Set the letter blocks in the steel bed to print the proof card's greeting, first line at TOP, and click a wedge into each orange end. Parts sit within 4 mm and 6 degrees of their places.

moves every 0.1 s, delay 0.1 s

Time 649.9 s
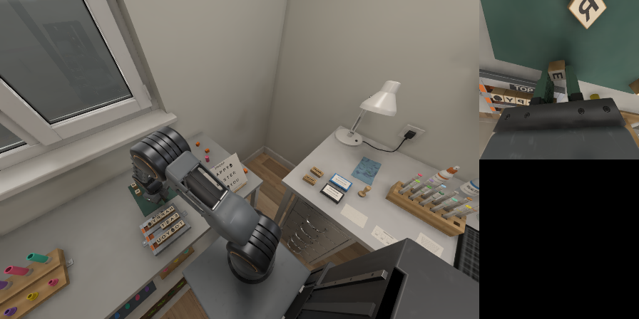C548 R406680340500600500529500596023e454566311

R500480500
R500478499500501500500
R501481496500506499500
R501486492499513499500
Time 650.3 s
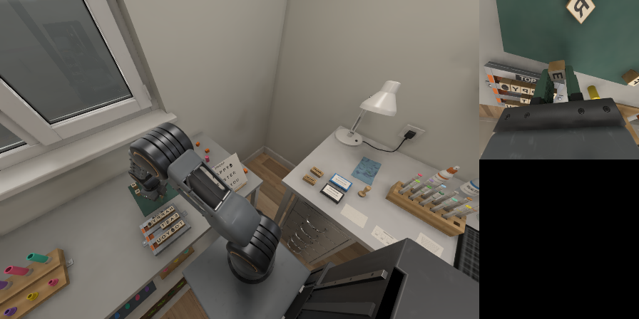C548 R406672340500600500530500595023e457562309

R501491486499522499500
R502495481499531499500
R503497476499538498500
R503499473499543497500
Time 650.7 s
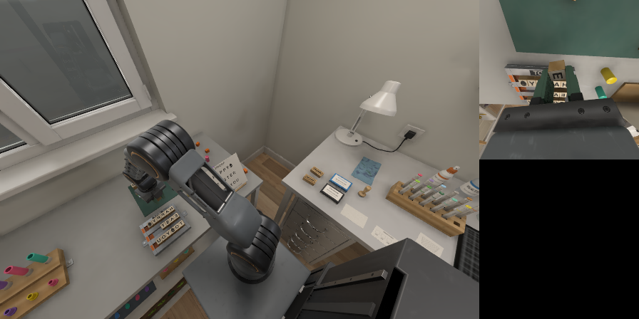C548 R407668334501600499559500580023e459558305

R503500472499545497500
R503500472500545496500
R503500472500545496500
R503501472500545496500
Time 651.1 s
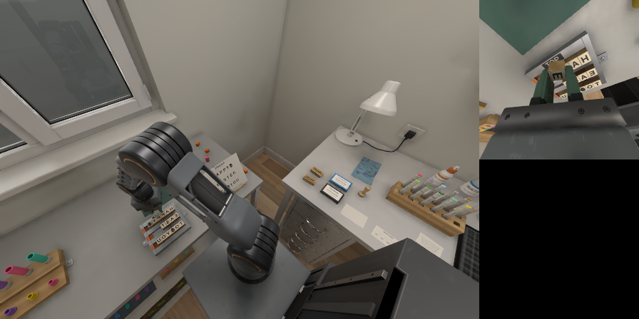C548 R408667322505600497597496526023e459556300

R503504472501545496500
R503506473501545495500
R502507476501539496500
R502507481501531497500
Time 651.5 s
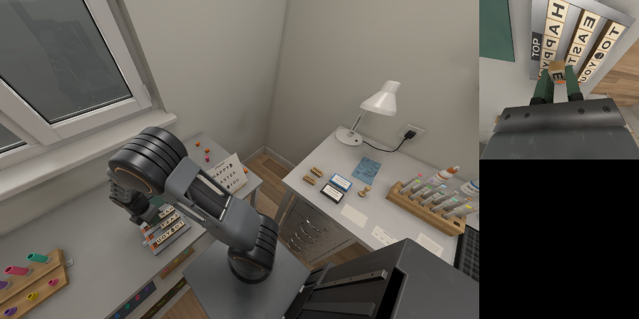C548 R409669309508599494590490458023e458555295

R502506487500521498500
R501504493500513498500
R500502497500506499500
R500500499
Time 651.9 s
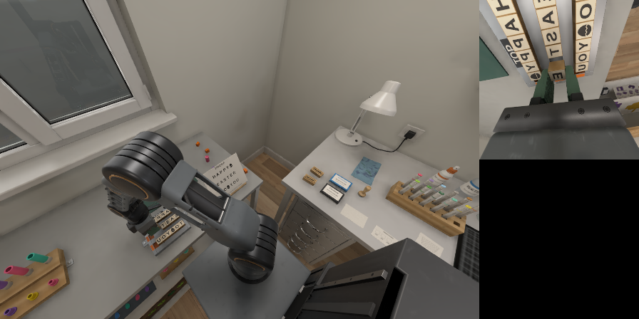C548 R410672303510599492570488429023e457556293

R500499500500500500500
hold
R500501500
R501505501
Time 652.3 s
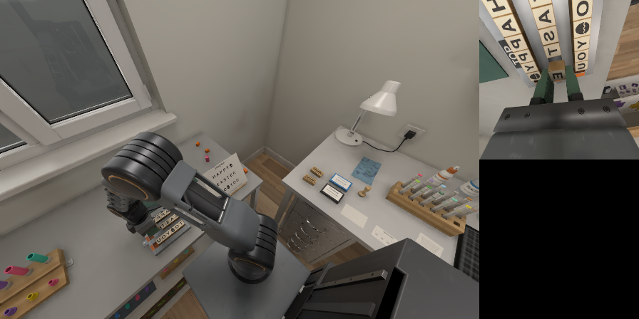C548 R410672303510599492569487428023e457556293

R501509501500501501500
R501510501
R501508501
R500506502
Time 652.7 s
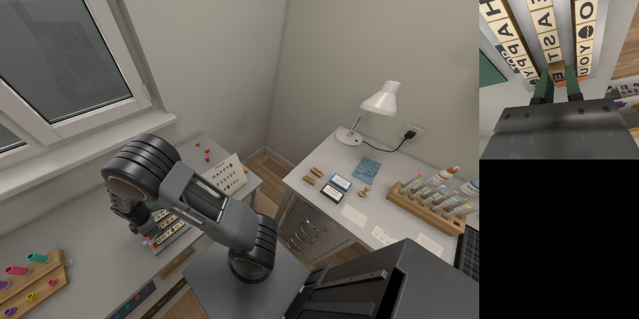C548 R410675303509599492568488428023e455557294

R499504502
R499502501
R499502501501500501500
R500503501504500503500
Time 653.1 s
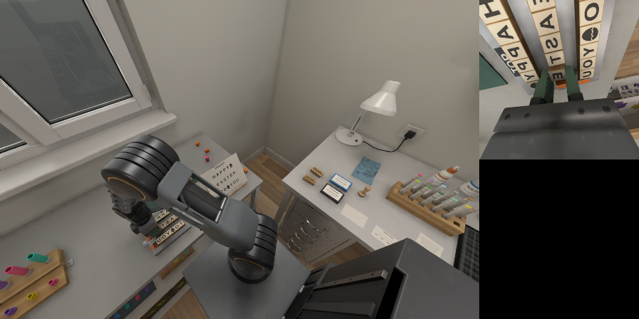C548 R410677304508599492568488428023e454558294

R501504500505500505500
R501505500505500505500
R501504500505500504500
R501502499
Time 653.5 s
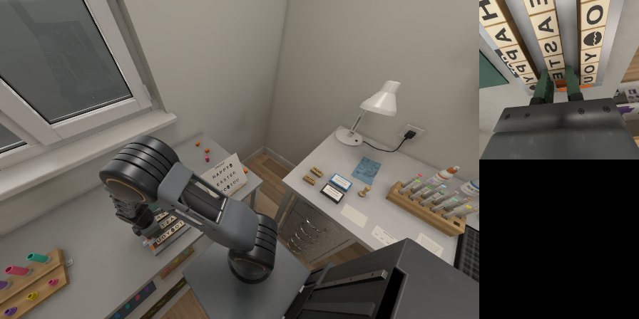C548 R411679304502600499569498427023e454557293

hold
R500500500
hold
R500500500500500500510
R500500500500500501507
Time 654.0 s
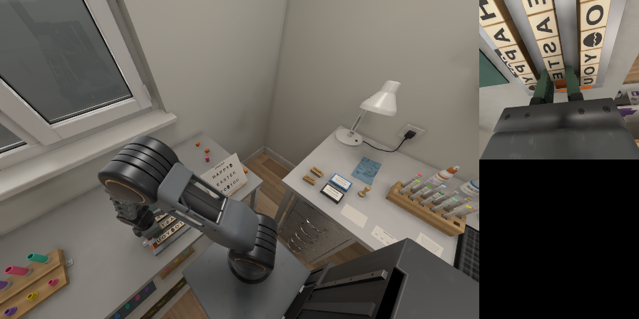C548 R411679304501600501569500427023e455557292

hold
hold
hold
hold
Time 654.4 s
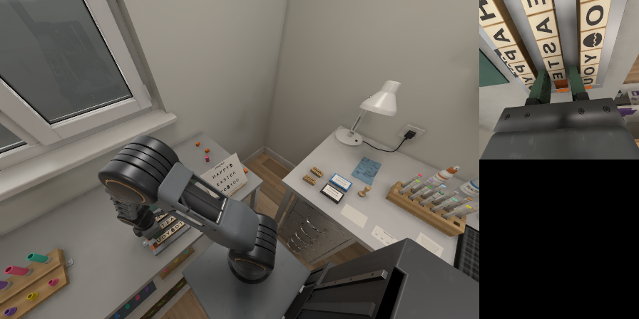C548 R411679303500600501569500427030e455557292

hold
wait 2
R500493500
R500486500
R501484500
